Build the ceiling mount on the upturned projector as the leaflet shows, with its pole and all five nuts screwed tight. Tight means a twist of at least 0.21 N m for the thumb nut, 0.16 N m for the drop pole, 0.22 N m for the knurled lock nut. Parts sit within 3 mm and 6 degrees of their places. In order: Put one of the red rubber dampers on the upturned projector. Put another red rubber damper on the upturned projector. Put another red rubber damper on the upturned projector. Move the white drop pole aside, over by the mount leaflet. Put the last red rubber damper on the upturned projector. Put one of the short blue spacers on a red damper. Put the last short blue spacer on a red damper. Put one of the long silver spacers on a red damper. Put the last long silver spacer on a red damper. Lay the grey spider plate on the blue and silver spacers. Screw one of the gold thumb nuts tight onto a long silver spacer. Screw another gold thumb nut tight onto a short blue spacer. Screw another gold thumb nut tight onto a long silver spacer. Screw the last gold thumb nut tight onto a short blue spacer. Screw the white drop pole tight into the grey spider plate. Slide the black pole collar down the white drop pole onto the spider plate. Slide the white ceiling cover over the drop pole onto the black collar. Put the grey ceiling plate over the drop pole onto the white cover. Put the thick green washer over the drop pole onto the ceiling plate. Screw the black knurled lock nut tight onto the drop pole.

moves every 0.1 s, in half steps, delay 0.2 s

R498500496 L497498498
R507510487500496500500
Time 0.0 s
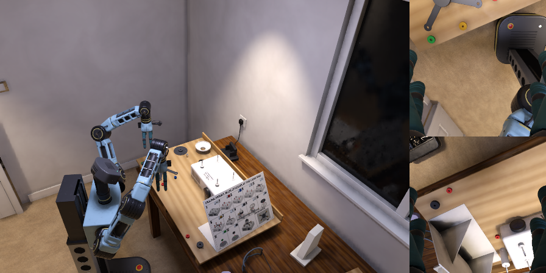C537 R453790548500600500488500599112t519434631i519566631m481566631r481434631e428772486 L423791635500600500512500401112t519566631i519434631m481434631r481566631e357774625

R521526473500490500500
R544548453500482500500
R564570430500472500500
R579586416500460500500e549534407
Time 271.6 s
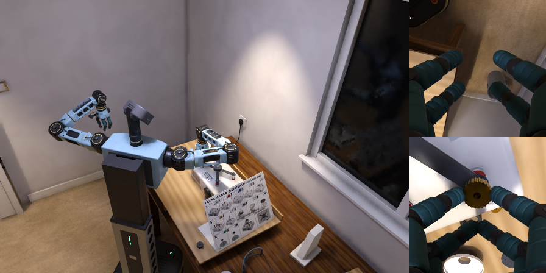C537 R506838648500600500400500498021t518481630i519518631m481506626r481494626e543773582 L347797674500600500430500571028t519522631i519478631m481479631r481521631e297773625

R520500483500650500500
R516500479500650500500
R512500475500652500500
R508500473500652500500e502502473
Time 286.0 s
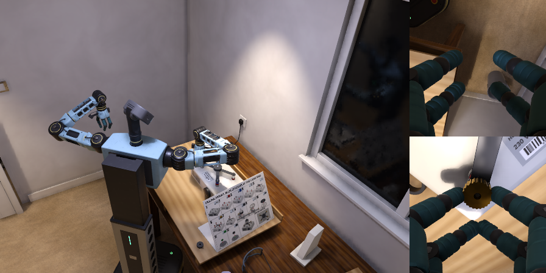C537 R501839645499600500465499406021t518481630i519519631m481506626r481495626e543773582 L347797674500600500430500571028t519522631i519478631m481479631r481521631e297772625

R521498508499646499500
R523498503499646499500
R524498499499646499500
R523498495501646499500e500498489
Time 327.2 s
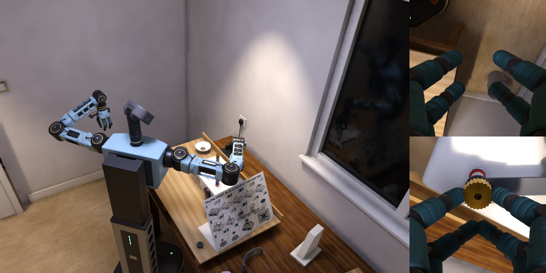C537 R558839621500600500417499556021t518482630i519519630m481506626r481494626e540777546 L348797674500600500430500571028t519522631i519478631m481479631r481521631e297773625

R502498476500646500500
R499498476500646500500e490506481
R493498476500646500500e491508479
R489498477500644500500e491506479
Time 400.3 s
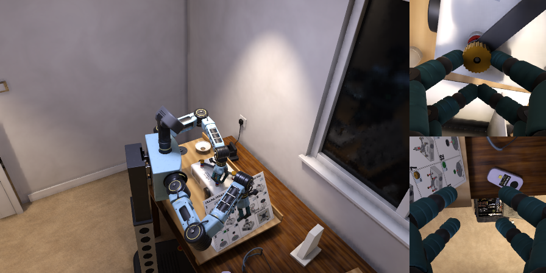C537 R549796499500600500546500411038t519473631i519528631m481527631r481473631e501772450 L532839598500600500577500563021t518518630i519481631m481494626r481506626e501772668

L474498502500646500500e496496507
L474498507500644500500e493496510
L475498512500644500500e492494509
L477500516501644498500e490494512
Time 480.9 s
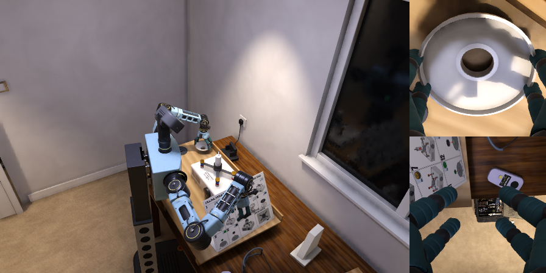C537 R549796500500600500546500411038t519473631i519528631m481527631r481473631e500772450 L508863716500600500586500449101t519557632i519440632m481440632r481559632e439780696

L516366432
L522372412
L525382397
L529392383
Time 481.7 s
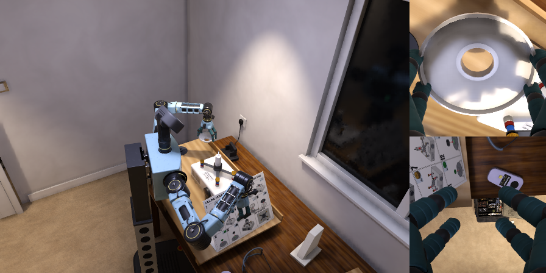C537 R549796500500600500546500411038t519473631i519528631m481527631r481473631e501772450 L514826692501600501586500449101t520557632i519440632m481441632r481559632e437776696

L534418362e597486495
L534420362e609486488
L534420362e614478480
L534420362t498473502i501545500m501544500r501458501e619466468
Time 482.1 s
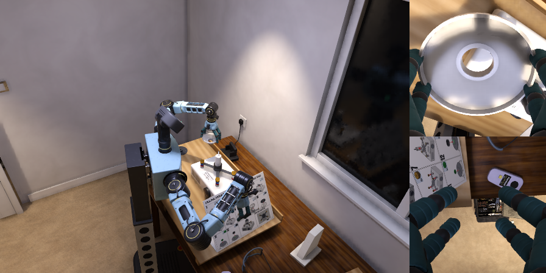C537 R549796500500600500546499411038t519473631i519528631m481527631r481473631e500772450 L520812671501600501586500449101t520557632i519440632m481441632r481559632e450775697

L534422362497500501500i501545500m501544500r501458501e610442460
L532424365i501545500m501544500r501458501e601422449
L530434374i501544501m501543500r501458501e587418445
L522466402i501544501m501543501r501458501e564442454
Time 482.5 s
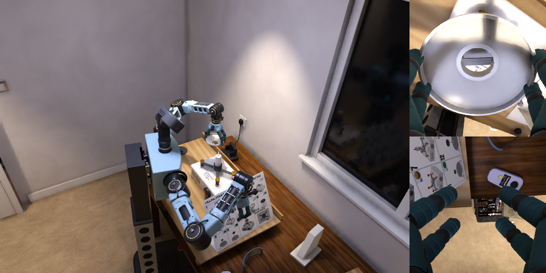C537 R549796500500600499546499411038t519473631i519528631m481527631r481473631e500772450 L526799649500600501586500449101t519557632i519440632m481441632r481559632e468770693

L514502432i502544501m502543501r502458501
L506526466i502544501m502543501r502458501
L502536487i502544501m502543501r502458501
L498540496i502544501m502543501r502458501
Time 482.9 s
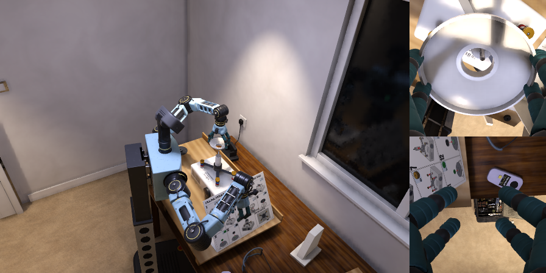C537 R549796499500600500546500411038t519473631i519528631m481527631r481473631e500772450 L530793631500600501586501449101t519557632i519440632m481441632r481559632e480759685

L498542499i502544501m502543501r502458501
L497542501i502544501m502543501r502458501
L497540501i502544501m502543501r502458501
L497528501i502544501m502543501r502458501
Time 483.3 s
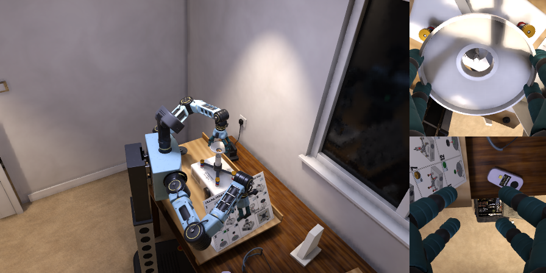C537 R549796500500600500546500411038t519473631i519528631m481527631r481473631e500772450 L531799630500600500586500449101t519557632i519440632m481441632r481559632e481761685

Li502544501m502543501r502458501
Li502544501m502543501r502458501
Li502544501m502543501r502458501
Li502544501m502543501r502458501
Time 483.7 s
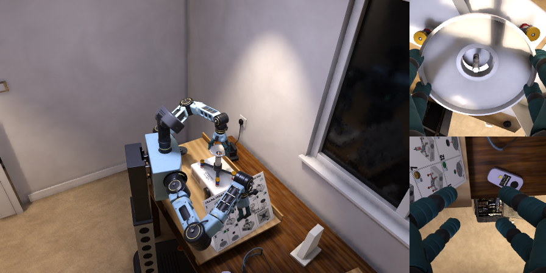C537 R549796500500600500546500411038t519473631i519528631m481527631r481473631e500772450 L531804630500600500586500449101t519557632i519440632m481441632r481559632e481764686

Li502544501m502543501r502458501
Lt498473502i502544501m502543501r502458501
Li502544501m502543501r502458501
L496500502i502544501m502543501r502458501
Li502544501m502543501r502458501
Li502544501m502543501r502459501
Li502544501m502543501r502459501
Li502544501m502543501r502459501
Li503544501m503543501r503459501
Li503544501m503543501r503459501
Li503544501m503543501r503459501
L494500501i503544501m503543501r503459501
L494502501i503544501m503543501r503459501
Li503544501m503543501r503459501
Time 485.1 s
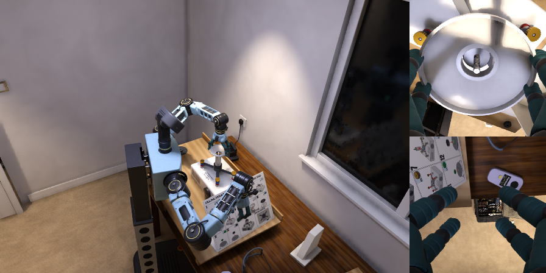C537 R549796500500600500546500411038t519473631i519528631m481527631r481473631e500772450 L531805630500600500586500449101t519557632i519440632m481441632r481559632e481764686

L497506501i503544501m503543501r503459501
L497508501i503544501m503543501r503459501
L497514501i503544501m503543501r503459501
L497518501i503544501m503543501r503459501
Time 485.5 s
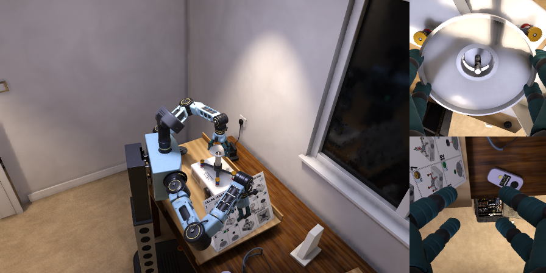C537 R549796500500600500546500411038t519473631i519528631m481527631r481473631e500772450 L531805630500600500586500449101t519557632i519440632m481441632r481559632e480764686

L497530501i503544501m503543501r503459501
L497548501t498472502i503544501m503543501r503459501
L497562501i503544501m503543501r503459501
L497568501i503544501m503543501r503459501
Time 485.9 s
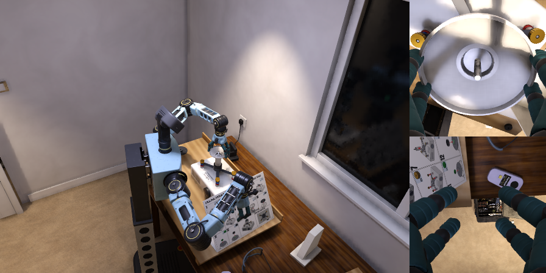C537 R549796500500600500546500411038t519473631i519528631m481527631r481473631e500772450 L531809630500600500586500449101t519557632i519440632m481441632r481559632e480765686

L496564502i503544501m503543501r503459501
L496548502i503544501m503543501r503459501
L497532501i503544501m503543501r503459501
L497522501i503544501m503543501r503459501
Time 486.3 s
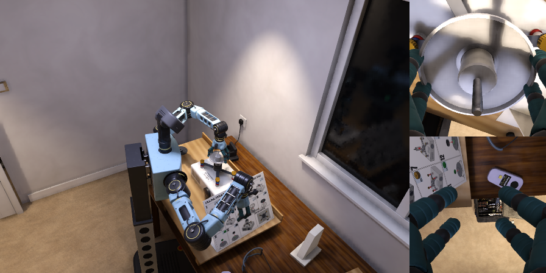C537 R549796500500600500546500411038t519473631i519528631m481527631r481473631e500772450 L531820630500600500586500449101t519557632i519440632m481441632r481559632e480769687

Li503544501m503542501r503459501
L497506501i503544501m503542501r503459501
Li503544501m503542501r503459501
Li503544501m503543501r503459501
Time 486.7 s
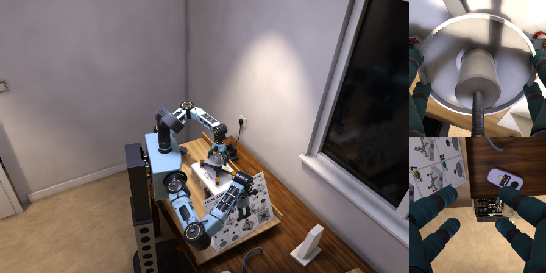C537 R549796500500600500546500411038t519473631i519528631m481527631r481473631e500772450 L531823630500600500586500449101t519557632i519440632m481441632r481559632e480771687

Li503544501m503542501r503459501
Li503544501m503542501r503459501
Lt498479503i503533503m503532503r503469503
L497500501500498500500t499493501i501511502m501511502r501490502
L497498501t500501500i500499500m500499500r500501500
Lt500503500i500497500m500497500r500503500
L497492501500500500500t500504501
L496472502
L496448509t500501500
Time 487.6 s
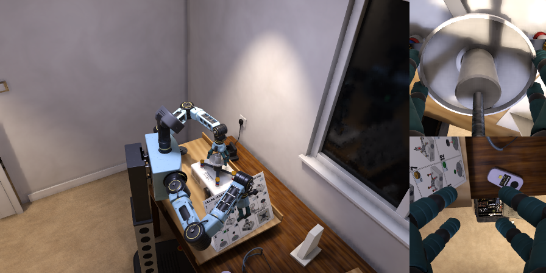C537 R549796500500600500546500411038t519473631i519528631m481527631r481473631e500772450 L531823630500600500587500450106t519560631i519437632m481438632r481562632e480771687

L489434543t500502499i500499500m500499500r500502500e470472513
L482436582t500503499i500498499m500498499
L474466619m500498499r500502499
L467502644m500498499
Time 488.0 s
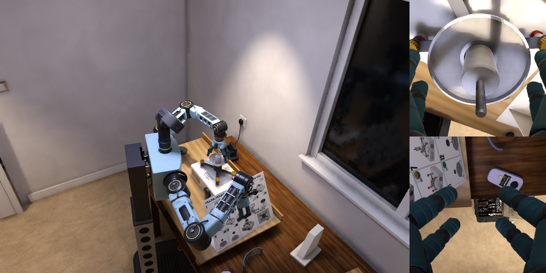C537 R549796499500600500546500411038t519473631i519528631m481527631r481473631e500772450 L530817631500600500586500450110t519563632i519436632m481437632r481563632e478769688

L462536655i500499500
L459552657r500501500
L452560653r500501500
L441564648
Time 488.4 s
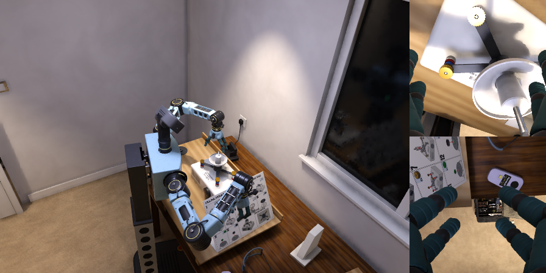C537 R549796500500600500546500411038t519473631i519528631m481527631r481473631e500772450 L526814652500600499586499450112t519566631i519435631m481435631r481565631e463770694

L425566640
L411568631504500501500
L395568620
L382566606
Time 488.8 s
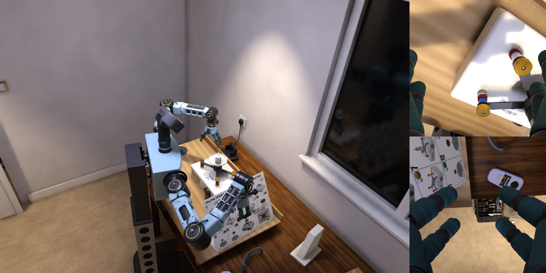C537 R549796500500600500546500411038t519473631i519528631m481527631r481473631e500772450 L518824676500600499586499450112t519566631i519434631m481435631r481566631e444774697

Re503500502 L370564592e376508463
L362562579
L357560568
L354560562
